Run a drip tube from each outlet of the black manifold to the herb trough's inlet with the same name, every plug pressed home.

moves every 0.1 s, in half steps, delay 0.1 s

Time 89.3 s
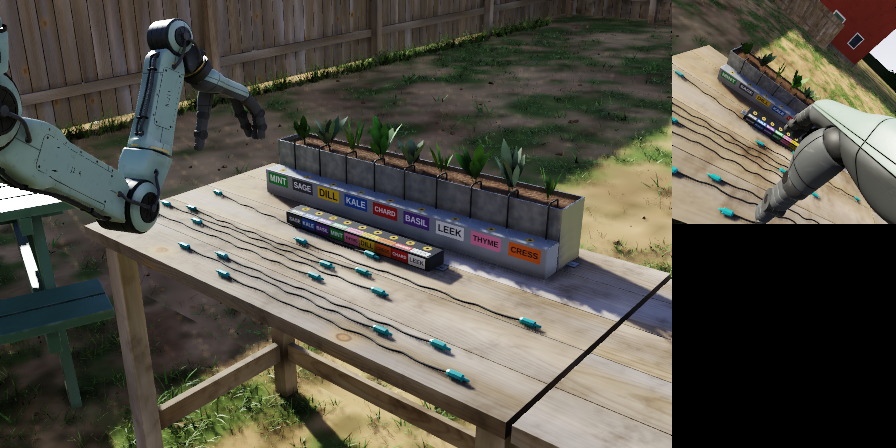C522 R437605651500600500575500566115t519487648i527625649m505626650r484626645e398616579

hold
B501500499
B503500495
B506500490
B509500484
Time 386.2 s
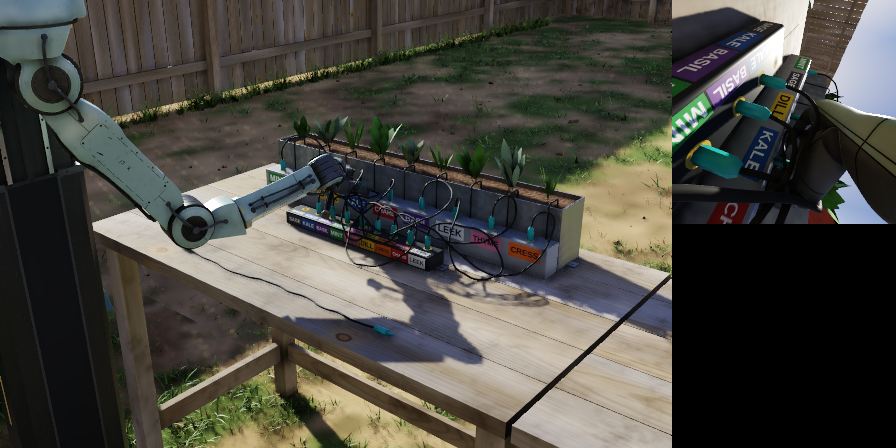C522 R511661718572544553441500581027t523525629i522589630m508552589r486548580e416643624

R453456458501506504500t500511498i501490498m500500498r500500498
R459448445501518515500t501521494i503480494m500499496r500500496
R473448435502530526500t500498501i500501501m500500499r501500500
R487458431502538532500t500493502i499506503m500501502r500500502
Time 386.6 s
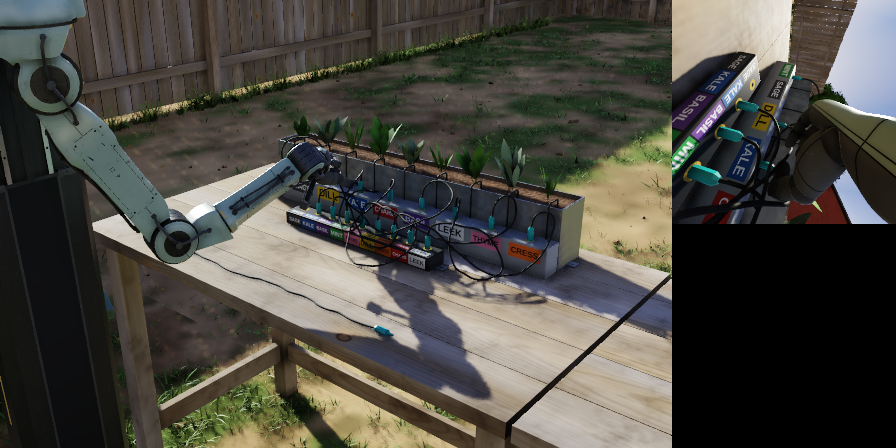C522 R502651707573550547449495586007t523538625i524577626m508551587r486549577e407649619

R499470430504544539500t499490503i498507504
R506476430506546542500i500500501
R507480427508550540500
R508484423510554541500
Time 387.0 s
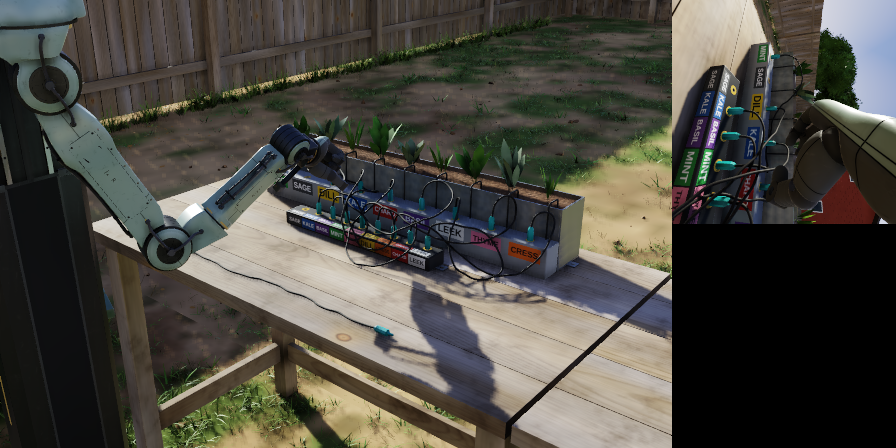C522 R501645690568569525484481597022t522528629i522585631m508553589r486549579e404651615

R509484419509556543500
R510488415514560542500
R510492409516564541500
R512496405517568539500
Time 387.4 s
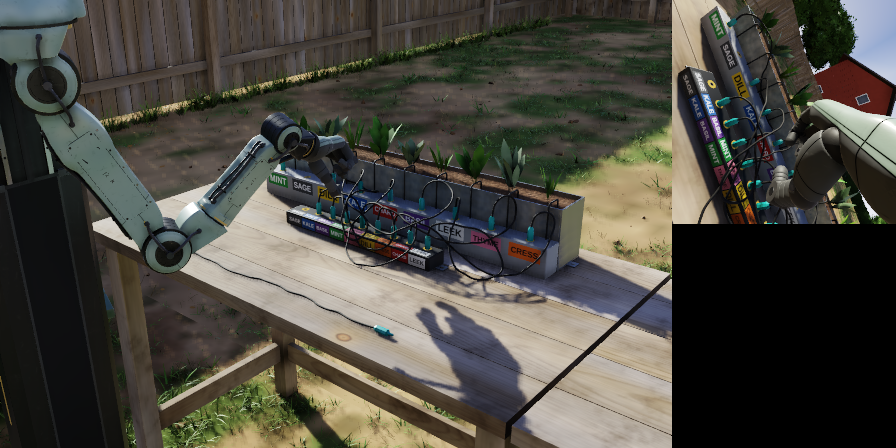C522 R502643671549587507533474591022t522528629i523585631m508553589r486549580e405652612

R511498401519574538500
R510502398522578536500
R511506394523582533500
R511510392524586529500
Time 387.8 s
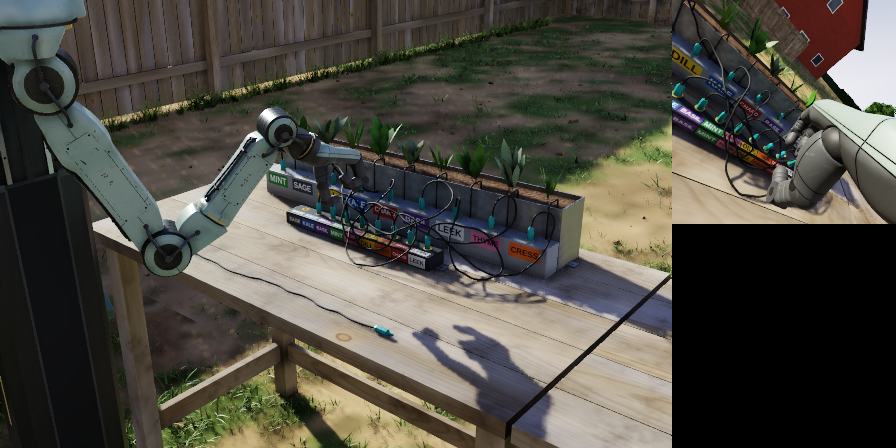C522 R503644648524597502582478552022t522528629i523585631m508553589r486549580e406652609

R510514392524590522500
R507520393524590518500
R506524397521590513500
R505526399521592507500
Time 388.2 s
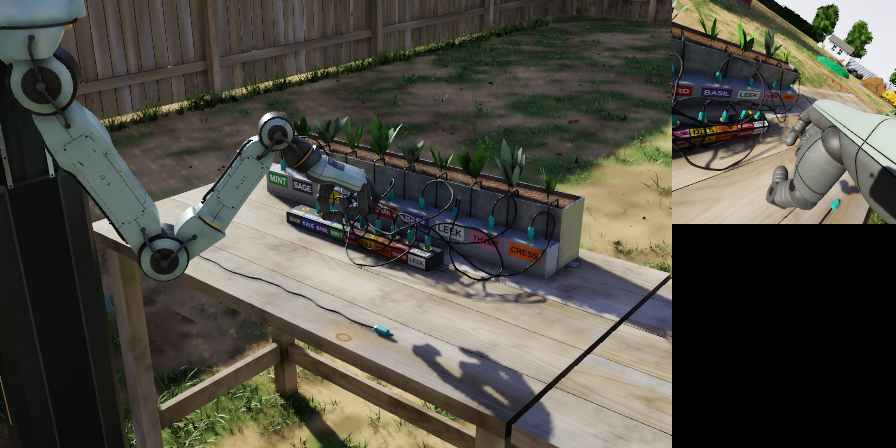C522 R504647625512599511598490485022t522528629i523585631m508553589r486549580e406652605

R503528400518594502500
R501532404516592497500
R502534410513590492500
R500536416510590489500
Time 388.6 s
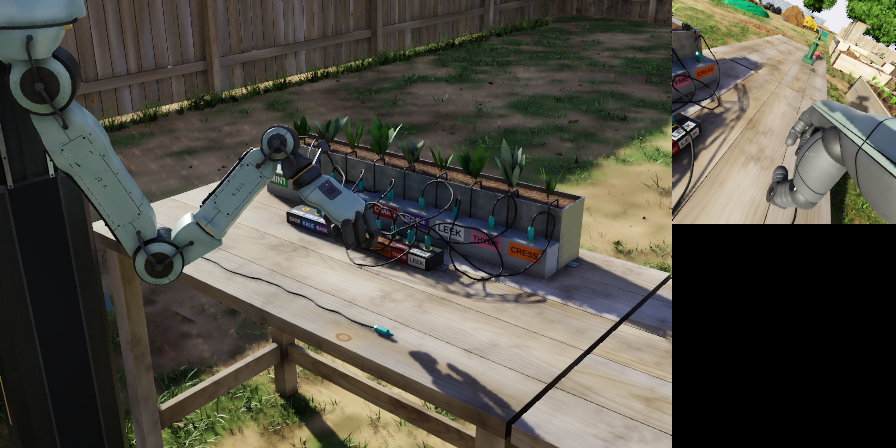C522 R505654603522596516565498424022t522528629i523585631m508553589r486549580e404653603

R500536420507588485500
R499536424503584484500
R502538429500580481500
R502542435498578480500
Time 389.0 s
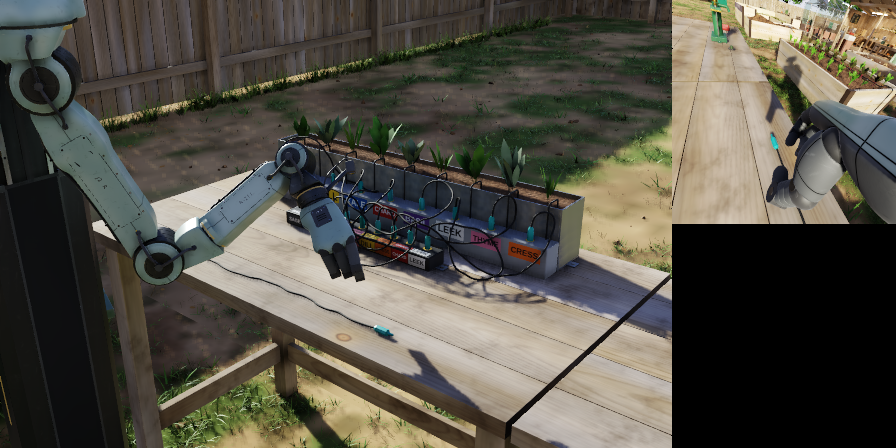C522 R506660587537593504512499401022t522528629i523585631m508553589r486549580e404653603

R505546445497566482500
R508550454496552486500
R509544471497532491500
R509532486499514496500
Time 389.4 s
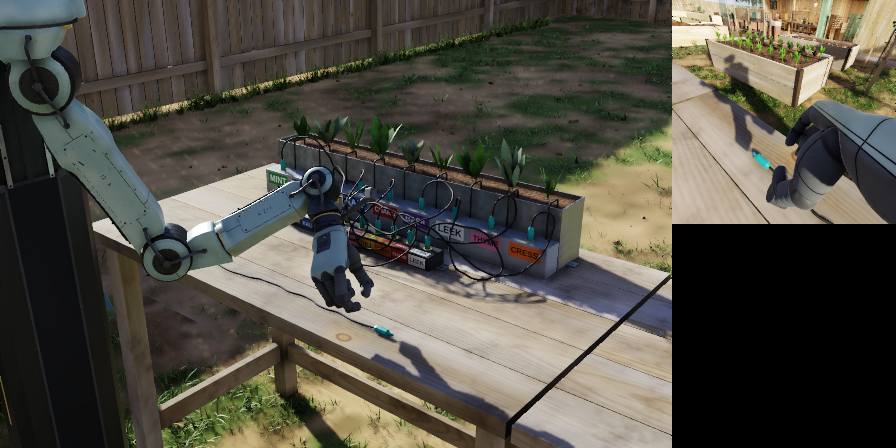C522 R507671573546586480459500409022t522528629i523585631m508553589r486549580e409651603

R504518495
hold
hold
hold
R524526491500496500500t500503500i500497500
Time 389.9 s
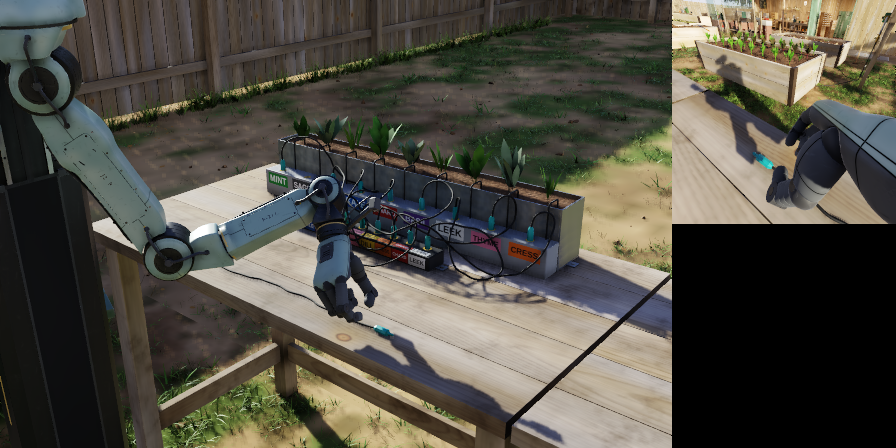C522 R508675572547586478456501410022t522528629i523585631m508553589r486549580e410651602

R545548483499492502500t500505500i500495500
R537546484499492502500i500495500
R518530489498494499500i501495500
R504516493i501495500
